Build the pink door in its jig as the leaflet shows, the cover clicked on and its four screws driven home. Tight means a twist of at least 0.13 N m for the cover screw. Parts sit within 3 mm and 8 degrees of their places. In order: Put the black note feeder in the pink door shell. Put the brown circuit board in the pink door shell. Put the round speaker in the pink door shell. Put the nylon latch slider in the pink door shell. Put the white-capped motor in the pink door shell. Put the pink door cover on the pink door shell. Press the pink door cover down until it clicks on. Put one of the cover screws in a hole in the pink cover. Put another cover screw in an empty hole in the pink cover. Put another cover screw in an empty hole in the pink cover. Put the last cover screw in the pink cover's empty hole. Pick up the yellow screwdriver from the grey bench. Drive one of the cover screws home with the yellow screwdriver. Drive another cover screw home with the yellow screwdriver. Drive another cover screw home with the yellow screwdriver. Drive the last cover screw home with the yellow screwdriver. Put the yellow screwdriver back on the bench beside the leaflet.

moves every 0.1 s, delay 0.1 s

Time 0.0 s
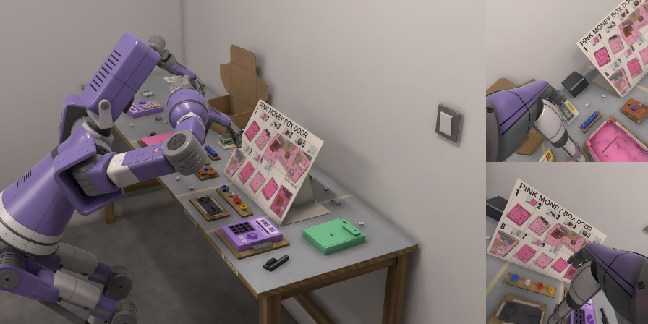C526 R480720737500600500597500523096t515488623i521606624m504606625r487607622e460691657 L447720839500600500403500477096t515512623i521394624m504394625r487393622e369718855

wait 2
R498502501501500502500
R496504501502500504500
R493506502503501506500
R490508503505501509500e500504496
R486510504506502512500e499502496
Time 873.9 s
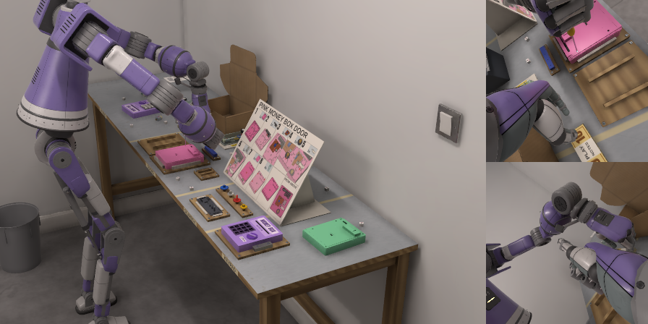C526 R428739845401493513514489598000t567594580i523544559m505542550r488541547e435697779 L449763886470582549457443570018t515476624i515430625m507457574r490460566e393692915

hold
hold
Re503496502
hold
R500500500e505494504
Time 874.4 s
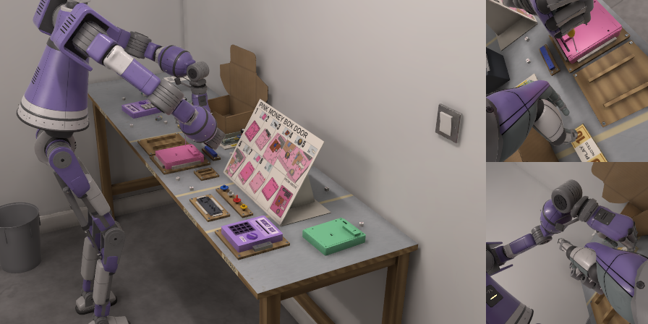C526 R428739845401493512513489599000t567594580i523544559m505542550r488541547e435697780 L449763886470582549457443570018t515476624i515430625m507457574r490460566e393692915

Re505494505
R500501500
R500503500
R498505499
R498505499500501500500
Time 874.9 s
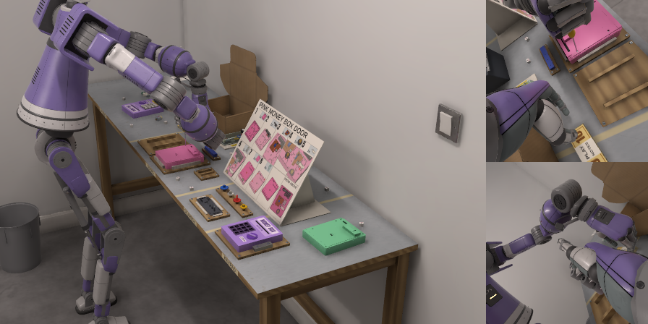C526 R428740845401493513513489599000t567594580i523544559m505542550r488541547e437695782 L449763886470582549457443570018t515476624i515430625m507457574r490460566e393691915

R498504501500507500500
R499503504499514501500
R500503507499521501500
R501503510500526502500
R503503511500531502500
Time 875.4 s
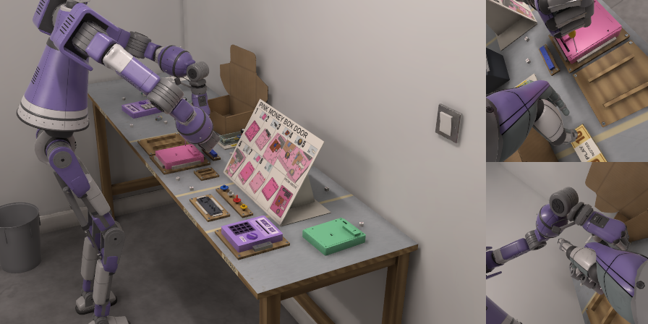C526 R427740849406495535535488593000t567594580i523544559m505542550r488541547e433694771 L449763886470582549457443570018t515476624i515430625m507457574r490460566e393692915

R504503512500533502500
R506503511500534502500e478505472
R507503511500534502500e477508477
R509503510500535502500
R510503509500535502500
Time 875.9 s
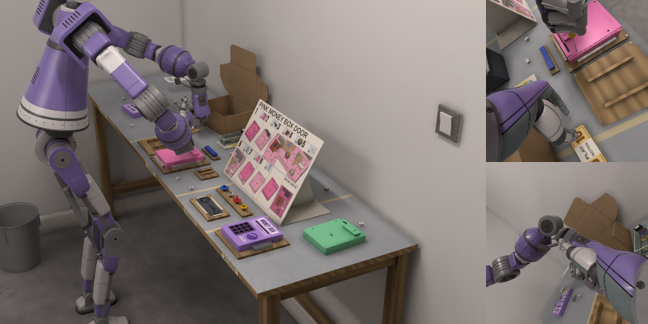C526 R432740857440495580580487559000t567594580i523544559m505542550r488541547e422697757 L449763886470582549457443570018t515476624i515430625m507457574r490460566e393692915

R511503508501534502500
R512503506501533502500
R513503504501533502500
R513504503501532502500e468528508
R513504502501533502500e467530515
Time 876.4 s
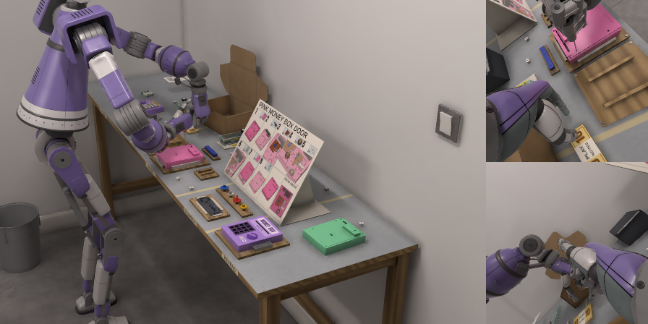C526 R440740861495494600599487504000t567594580i523544559m505542550r488541547e405709755 L449763886470582549457443570018t515476624i515430625m507457574r490460566e393692915

R514504501501534501500e466532521
R514503499501536501500e464534529
R514503497502537501500e465533537
R515503494502538501500
R515503493502539501500
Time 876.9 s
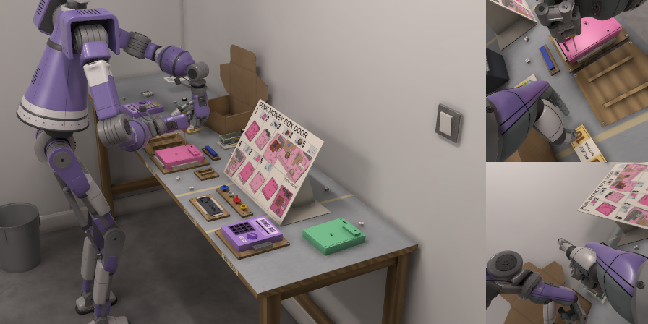C526 R450740860554494584583487446000t567594580i523544559m505542550r488541547e388724770 L449763886470582549457443570018t515476624i515430625m507457574r490460566e393692915

R513503491502539500500
R511503490502536500500e484515556
R509503490502532500500e495509550
R507503490502527500500e500505541
R503499493502516499500
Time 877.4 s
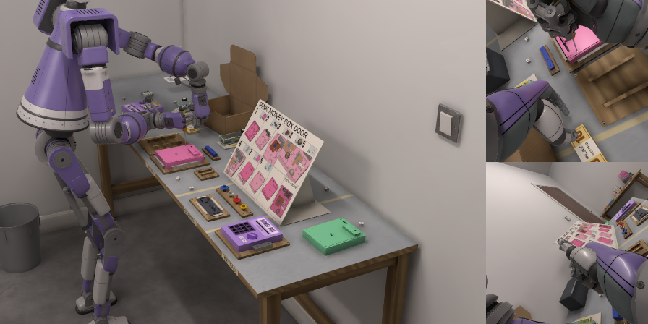C526 R457740854591494541540488409000t567594580i523544559m505542550r488541547e381731791 L449763886470582549457443570018t515476624i515430625m507457574r490460566e393691915

R500494496501505499500
R497492502501488499500
R493494508501471499500
R487498512501456499500
R482499514501446500500
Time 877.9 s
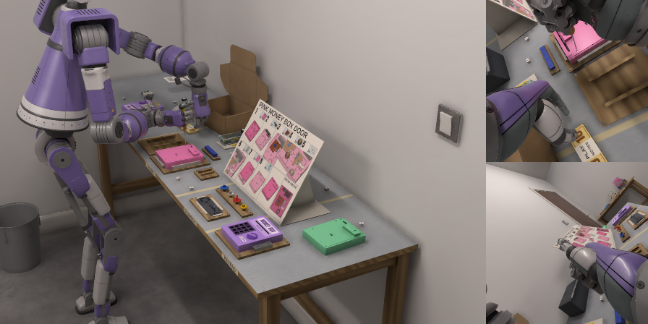C526 R456738856584493554553489416000t567594580i523544559m505542550r488541547e384729780 L449763886470582549457443570018t515476624i515430625m507457574r490460566e393692915

R478500511500441500500
R476500506500440499500
R476501500500442500500
R478501496499445500500e556449478
R481501492498447500500e556454495
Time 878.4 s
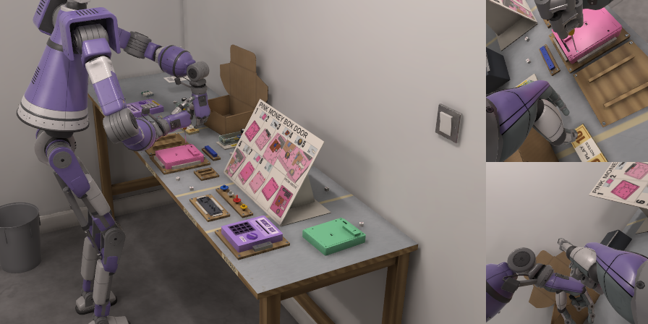C526 R441737861497492600599488502000t567594580i523544559m505542550r488541547e409705753 L449763886470582549457443570018t515476624i515430625m507457574r490460566e393692915

R484502488498448500500
R485502485499448500500
R487501482499445500500
R490501480498445500500
R494501482498454500500
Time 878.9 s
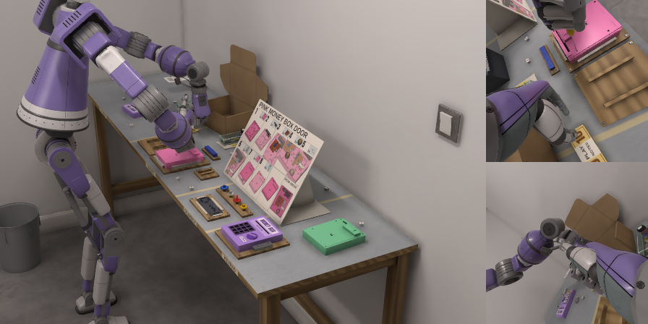C526 R430738854424492565565487575000t567594580i523544559m505542550r488541547e427694761 L449763886470582549457443570018t515476624i515430625m507457574r490460566e393692915

R497501486499466500500
R499502491499477499500
R500503495500485499500
hold
R500501499500498500500
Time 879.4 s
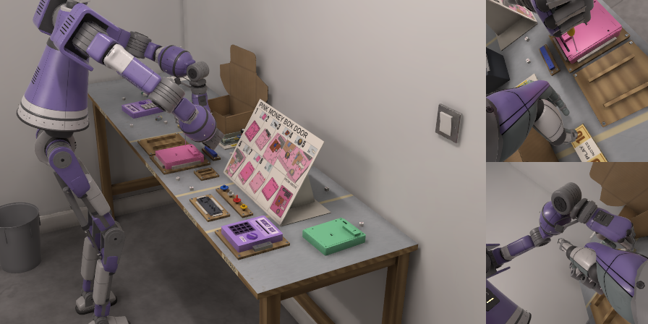C526 R427739845401493513514489598000t567594580i523544559m505542550r488541547e436695780 L449763886470582549457443570018t515476624i515430625m507457574r490460566e393692915

hold
R500500500
hold
R500502500
R499504500
R498505499
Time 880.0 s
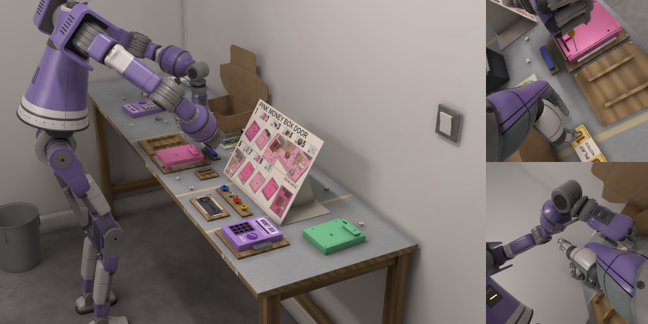C526 R428739845401494513513489599000t567594580i523544559m505542550r488541547e436696781 L449763886470582549457443570018t515476624i515430625m507457574r490460566e393692915

R498504499500502500500
R499504502500508500500
R499503505499516501500
R500503508499523501500
R502503510500528502500e486498467
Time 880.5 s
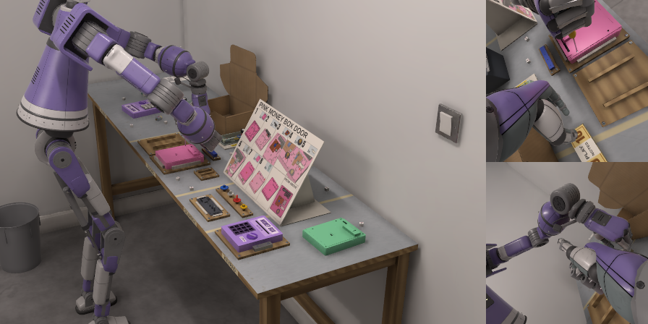C526 R427740848404495528528489595000t567594580i523544559m505542550r488541547e433695773 L449763886470582549457443570018t515476624i515430625m507457574r490460566e393692915

R503503512500532502500e483500468
R504503512500534502500
R506503511500534502500
R508503511500535502500
R510503510500535502500
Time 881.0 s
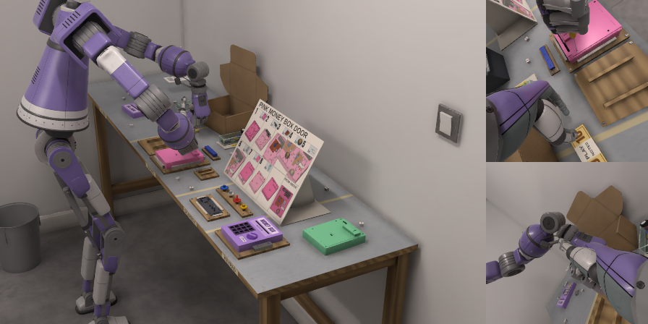C526 R431740856434495575575487565000t567594580i523544559m505542550r488541547e423697758 L449763886470582549457443570018t515476624i515430625m507457574r490460566e393692915

R511503509500535502500
R511504507501534502500
R512504506501533502500
R513504504501533502500e464527504
R513504503501532502500e465529510
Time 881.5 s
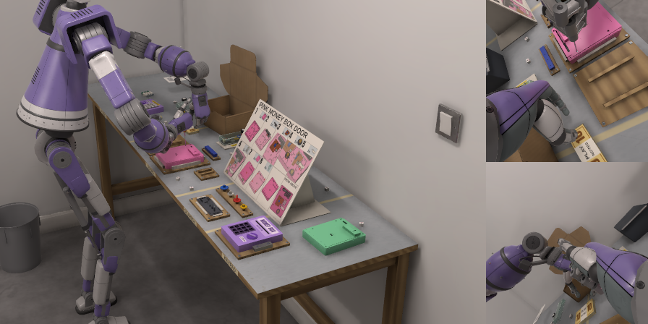C526 R438740861482494598598487517000t567594580i523544559m505542550r488541547e409705754 L449763886470582549457443570018t515476624i515430625m507457574r490460566e393692915

R513504501501533502500e463531517
R514504500501535502500
R514503498502537501500
R514503496502537501500
R515504494502538501500
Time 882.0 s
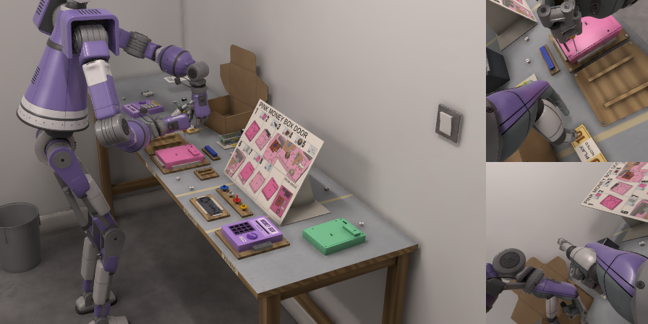C526 R449740861546494588588488453000t567594580i523544559m505542550r488541547e386724767 L449763886470582549457443570018t515476624i515430625m507457574r490460566e393692915

R514504492502539501500
R512504490501539501500e478519559
R510504490501535500500e488512556
R509503490502530500500e494507550
R505501491502523500500
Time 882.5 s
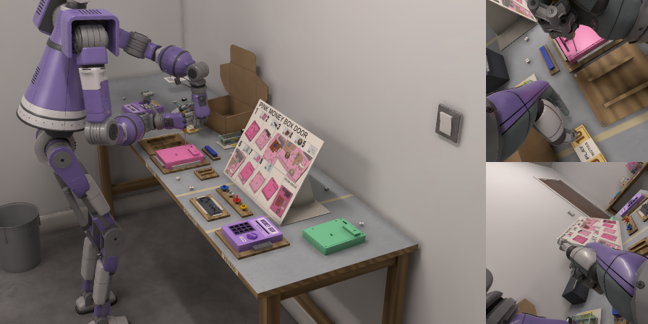C526 R457741855590495542542488410000t567594580i523544559m505542550r488541547e376732794 L449763886470582549457443570018t515476624i515430625m507457574r490460566e393692915

R502497494502513499500
R499493498502500499500
R496492505501483499500
R491496510500466499500
R485498513500452499500e523481423
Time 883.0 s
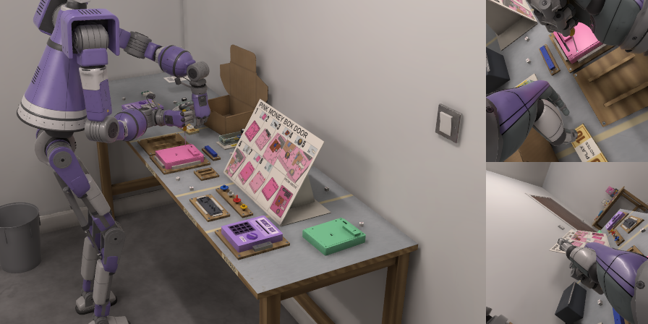C526 R457738854590494544543489410000t567594580i523544559m505542550r488541547e377731787 L449763886470582549457443570018t515476624i515430625m507457574r490460566e393692915

R480499513501443500500e540467416
R477500510500439500500e554455423
R476500505500441500500e560449443
R476501499499443500500e562447462
R479501494499446500500e562449482
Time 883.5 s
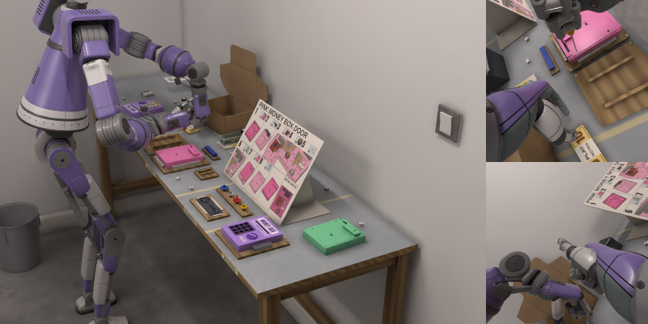C526 R443737862510492599599489489000t567594580i523544559m505542550r488541547e403709754 L449763886470582549457443570018t515476624i515430625m507457574r490460566e393692915

R482502490499448500500
R484501487499449500500
R486501484499446500500
R488501481499443500500
R491501481498447500500
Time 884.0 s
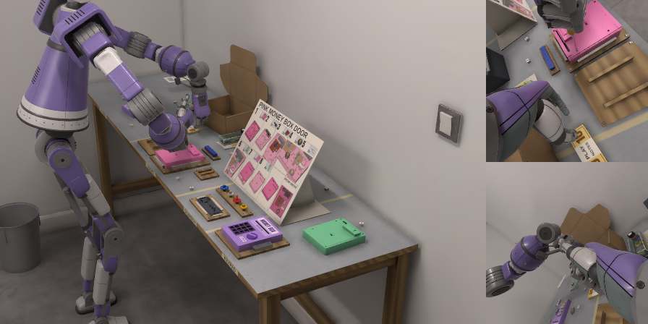C526 R430738854427492567568488572000t567594580i523544559m505542550r488541547e428695762 L449763886470582549457443570018t515476624i515430625m507457574r490460566e393692915

R495501483498457499500
R498501487499469499500
R500502492500479500500
R500503496500488500500
hold
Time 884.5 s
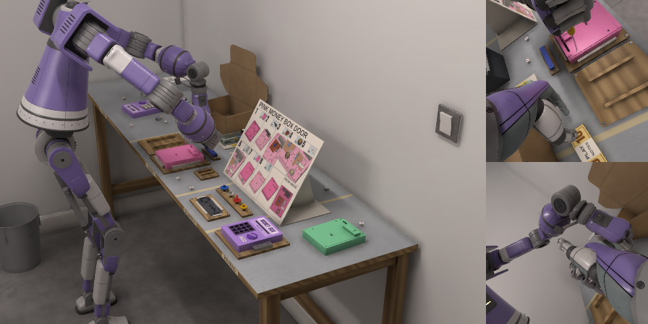C526 R428739846401493515515489598000t567594580i523544559m505542550r488541547e436696780 L449763886470582549457443570018t515476624i515430625m507457574r490460566e393692915

hold
hold
R500502500
R500504500
R498505499
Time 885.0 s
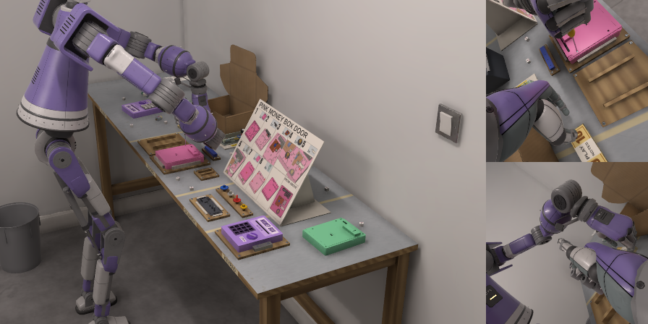C526 R428740845401493513514489599000t567594580i523544559m505542550r488541547e436697780 L449763886470582549457443570018t515476624i515430625m507457574r490460566e393692915

R497505499
R498504501500506500500
R499504504500514500500
R500503507500522501500
R501503510500527502500
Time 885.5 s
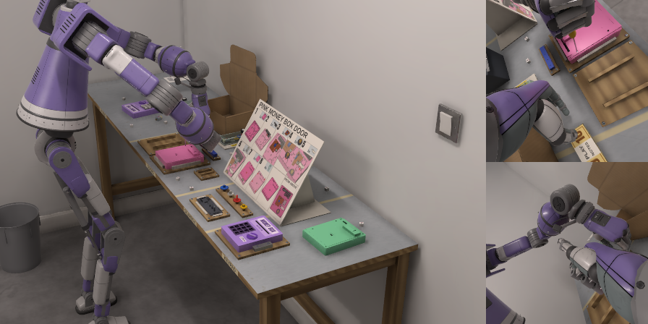C526 R427741848405495530530488595000t567594580i523544559m505542550r488541547e433696773 L449763886470582549457443570018t515476624i515430625m507457574r490460566e393692915

R503503512499531502500e483499468
R505503512499534502500e480501469
R506503512500535503500e476505472
R507503511501535502500
R509503510500535502500
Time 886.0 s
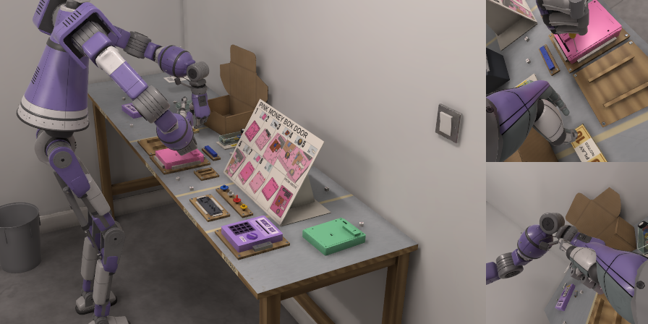C526 R431741856436495577577487563000t567594580i523544559m505542550r488541547e423697758 L449763886470582549457443570018t515476624i515430625m507457574r490460566e393691915

R511504509500535502500
R512503508501534502500
R512503506501533502500
R512504504501533502500
R513504503501533502500
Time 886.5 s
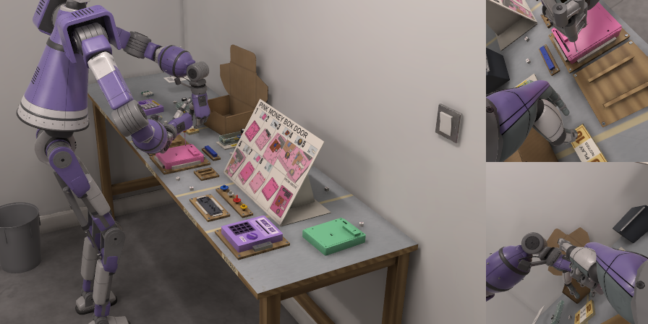C526 R439741861489494599599487510000t567594580i523544559m505542550r488541547e405708754 L449763886470582549457443570018t515476624i515430625m507457574r490460566e393691915

R514504502501533502500e459532516
R514504500502534502500e459532524
R514504499502535501500e459532533
R515504497502537501500e459531542
R515504495502539501500e462529551
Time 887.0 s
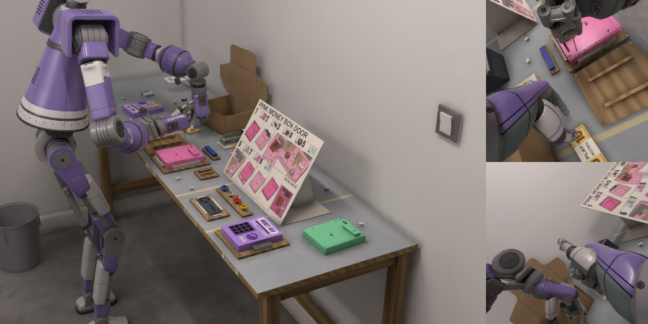C526 R449741861548494587586487451000t567594580i523544559m505542550r488541547e384724767 L449763886470582549457443570018t515476624i515430625m507457574r490460566e393691915

R514504492502539501500e468524556
R513503490502539501500e475519561
R512503490502537500500
R510503490502533500500
R507503491501526500500
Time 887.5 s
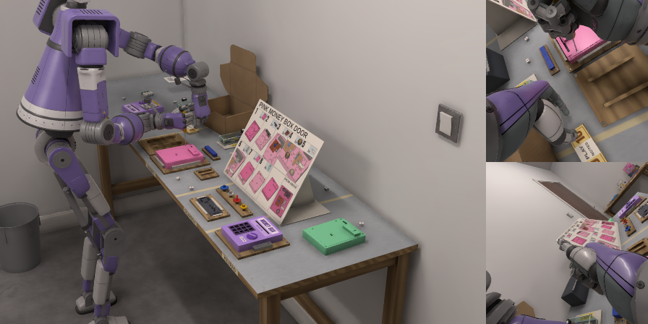C526 R457741855589494545544488411000t567594580i523544559m505542550r488541547e373732790 L449763886470582549457443570018t515476624i515430625m507457574r490460566e393692915

R503498493501515499500
R500493496502504499500
R497492502502488499500
R493494509501472499500e506496451
R487497512500456499500e517487426
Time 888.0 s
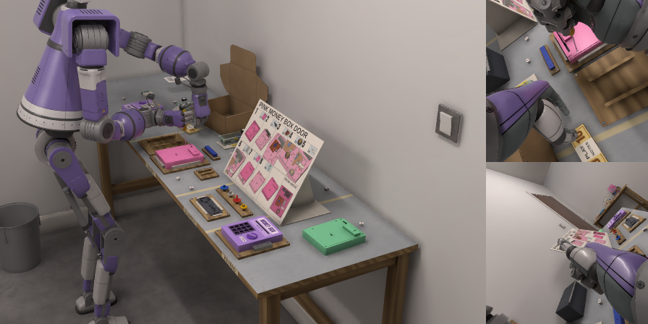C526 R457738855588494546545489412000t567594580i523544559m505542550r488541547e372732791 L449763886470582549457443570018t515476624i515430625m507457574r490460566e393692915

R482499513500445499500e534474414
R477500511500440500500e550461417
R476500507500440500500e563452433
R477501501500443500500e569447454
R478501496499446500500e569448475
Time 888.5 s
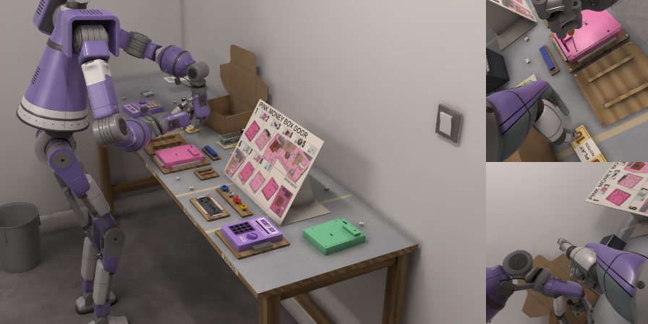C526 R442737862507492599599488492000t567594580i523544559m505542550r488541547e398712755 L449763886470582549457443570018t515476624i515430625m507457574r490460566e393692915

R481501492499447500500e565452493
R484502488499449500500
R486500485499448500500
R487501482499445500500
R490501480498446499500
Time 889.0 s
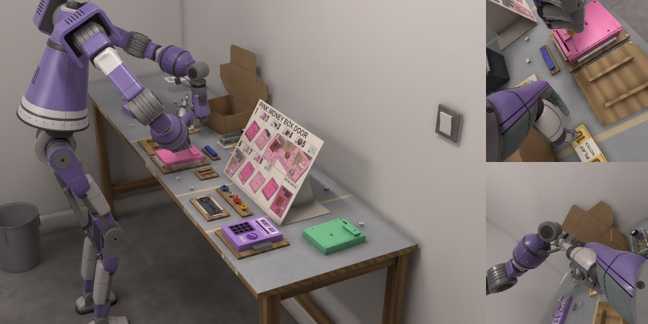C526 R431738855431492572572488568000t567594580i523544559m505542550r488541547e422697757 L449763886470582549457443570018t515476624i515430625m507457574r490460566e393691915

R494501482498454499500
R498501487499466500500
R499502491499476500500
R500503495500485500500
hold
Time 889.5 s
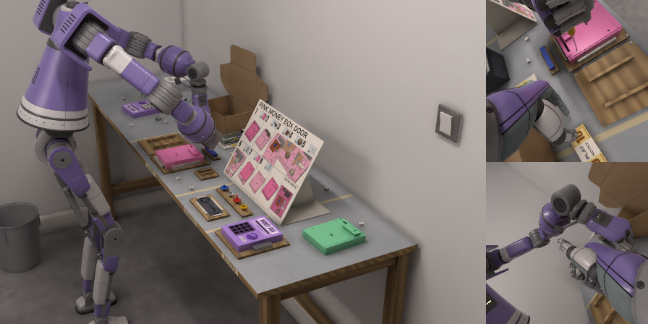C526 R427739845401493515515489598000t567594580i523544559m505542550r488541547e435696779 L449763886470582549457443570018t515476624i515430625m507457574r490460566e393691915

hold
R500500500500499499500
hold
R500500500
hold
Re504495502
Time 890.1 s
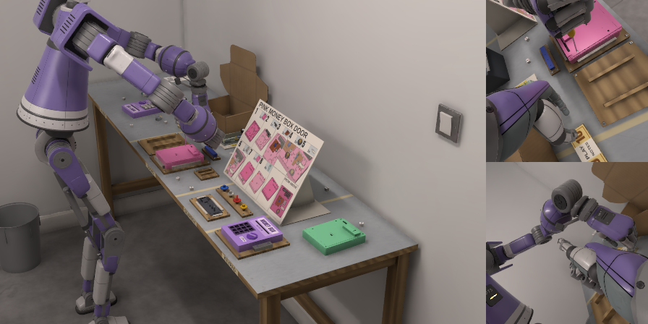C526 R428739845401494512513489599000t567594580i523544559m505542550r488541547e435697780 L449763886470582549457443570018t515476624i515430625m507457574r490460566e393692915

Re506493504
hold
R500501500
R500503500
R499505499
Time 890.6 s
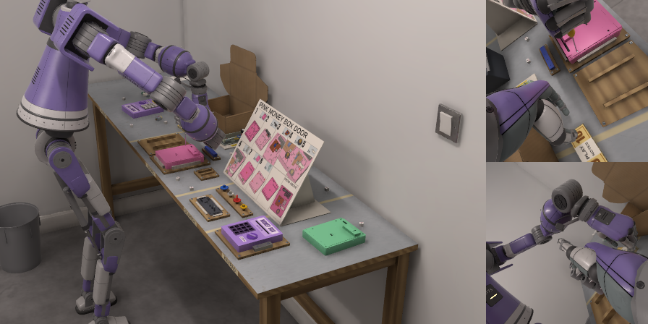C526 R428739845401494512513489599000t567594580i523544559m505542550r488541547e437695781 L449763886470582549457443570018t515476624i515430625m507457574r490460566e393692915

R497506498500501500500
R498504501500506500500
R499504504500513500500
R500503507500520501500
R501503510499526502500
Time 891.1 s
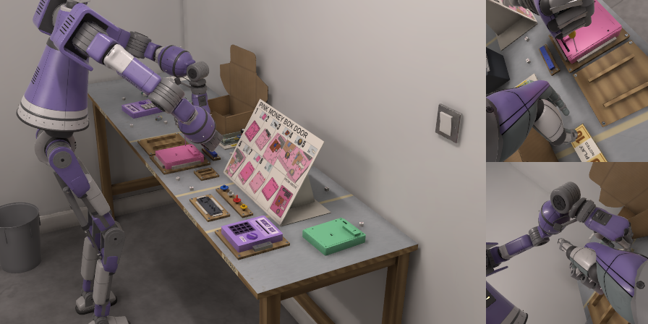C526 R427741847403495524525488596000t567594580i523544559m505542550r488541547e434695775 L449763886470582549457443570018t515476624i515430625m507457574r490460566e393692915

R502503512499531502500
R503503512500533502500
R506503511500534502500
R508503511500535502500e475508476
R509503510501535502500e474512481
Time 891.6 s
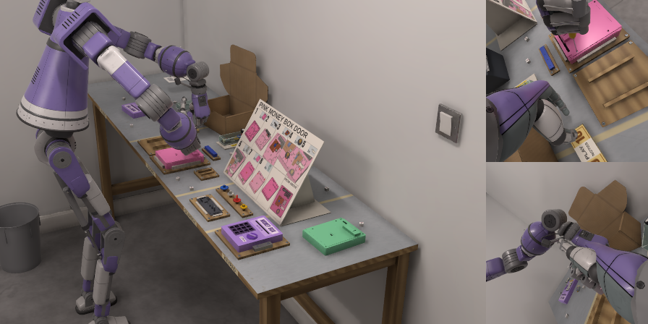C526 R430741854426495567567487573000t567594580i523544559m505542550r488541547e426696761 L449763886470582549457443570018t515476624i515430625m507457574r490460566e393692915

R510503509501535502500
R511504508500534502500
R511504506500532502500
R512503505501532502500
R513503503501532502500
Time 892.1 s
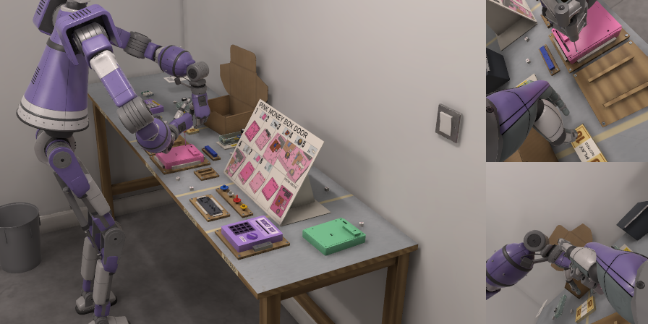C526 R438741861483495598598487517000t567594580i523544559m505542550r488541547e408707754 L449763886470582549457443570018t515476624i515430625m507457574r490460566e393692915

R514504502501534502500e463531515
R514504501502535501500e463532522
R514504499502535501500e463532529
R514504497502537501500e463532537
R515504495502538501500
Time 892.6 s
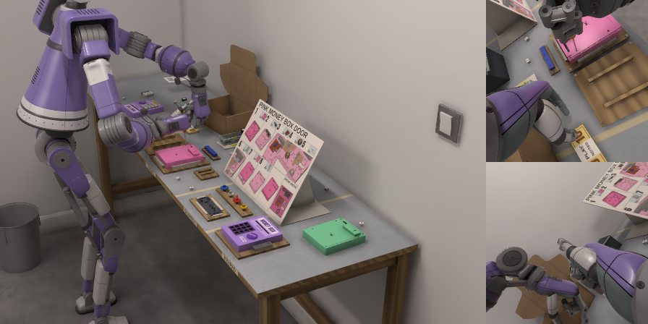C526 R448741861542494591590487458000t567594580i523544559m505542550r488541547e389722766 L449763886470582549457443570018t515476624i515430625m507457574r490460566e393691915

R515504493502539501500
R513503491502539501500
R511503490502537500500e485515558
R509503490502533500500e496509551
R507503490502528500500
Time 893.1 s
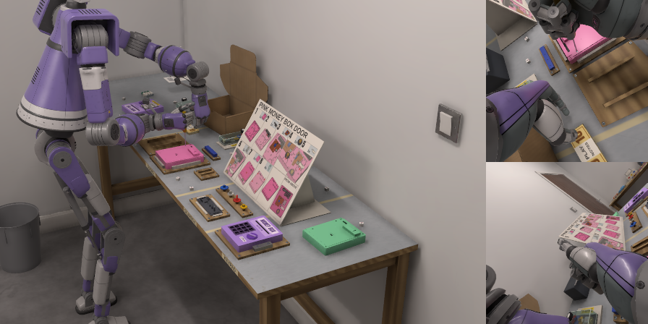C526 R457741855588495547546488412000t567594580i523544559m505542550r488541547e379731791 L449763886470582549457443570018t515476624i515430625m507457574r490460566e393691915

R504498493502517499500
R500493496501506499500
R497491502501490499500
R494494508501473499500
R488498512501457499500
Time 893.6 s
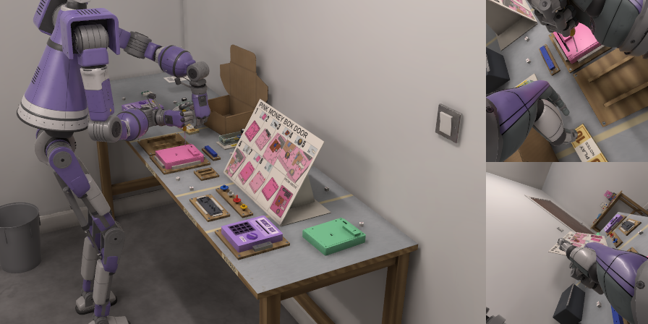C526 R457738854592494539538489408000t567594580i523544559m505542550r488541547e379731789 L449763886470582549457443570018t515476624i515430625m507457574r490460566e393692915

R482499513501446499500
R477499511500441500500
R476499507500440500500
R476500502500441500500
R478502497499445500500e561449476
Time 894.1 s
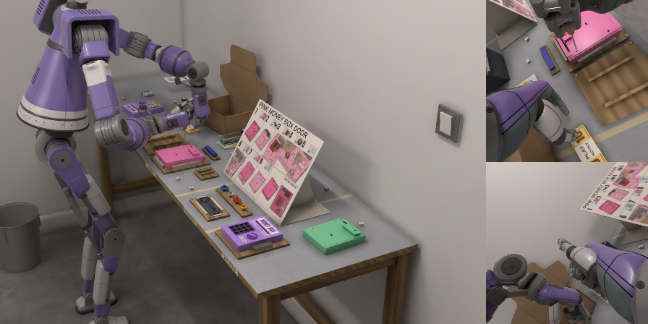C526 R444737862519492598597488481000t567594580i523544559m505542550r488541547e401711755 L449763886470582549457443570018t515476624i515430625m507457574r490460566e393691915

R481502492499447500500e560453493
R484502488499449500500e553462508
R485501485499448500500
R486501482499445499500
R489502480498444499500
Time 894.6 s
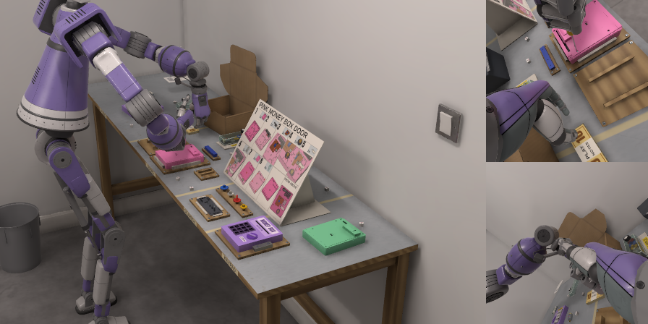C526 R431738856432492573573488567000t567594580i523544559m505542550r488541547e427695761 L449763886470582549457443570018t515476624i515430625m507457574r490460566e393691915

R494501482498453500500
R498500486498464500500
R499502490499475500500
R499503494500485499500
R500502497500493499500
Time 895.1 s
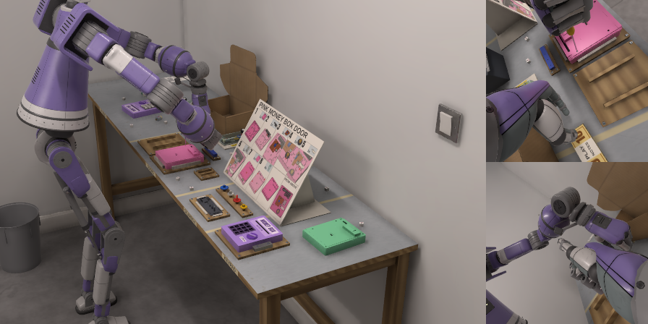C526 R428739846402493516517489598000t567594580i523544559m505542550r488541547e436695779 L449763886470582549457443570018t515476624i515430625m507457574r490460566e393691915

R500501499500497500500
R500500501
hold
hold
R500502500
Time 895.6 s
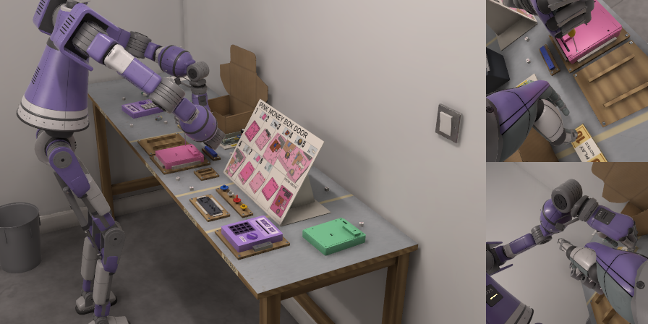C526 R427739845401494512513489599000t567594580i523544559m505542550r488541547e436696781 L449763886470582549457443570018t515476624i515430625m507457574r490460566e393691915

R499504499501500500500
R498506499
R497506499500502500500
R498504502500508500500
R499503505499516500500
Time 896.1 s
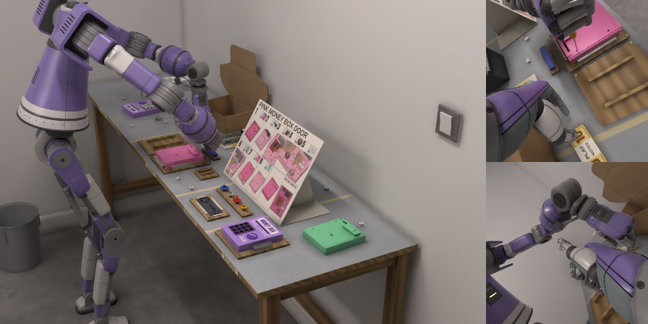C526 R427741845401494514515488598000t567594580i523544559m505542550r488541547e435697779 L449763886470582549457443570018t515476624i515430625m507457574r490460566e393691915

R501503508499523501500
R502503510500527502500
R503503512500531502500e483500468
R504503512500533502500
R506503512500535502500
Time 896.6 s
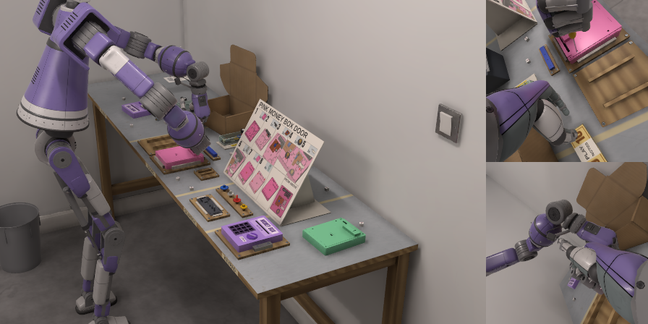C526 R428741852417495556556487582000t567594580i523544559m505542550r488541547e428696763 L449763886470582549457443570018t515476624i515430625m507457574r490460566e393692915

R508503511500535502500
R509503510500535502500
R510503509500534502500
R511504507501533502500
R512503506501533502500
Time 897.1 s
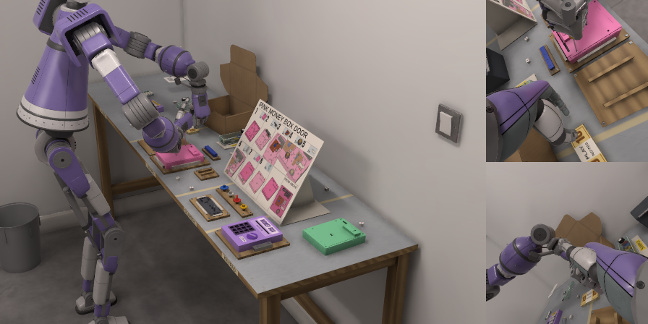C526 R435741860464494593593487535000t567594580i523544559m505542550r488541547e412703754 L449763886470582549457443570018t515476624i515430625m507457574r490460566e393692915

R512504504501532502500e463527504
R513504503501533502500e462530510
R513504502501534502500e459532517
R513504500501534502500
R514503498502536501500
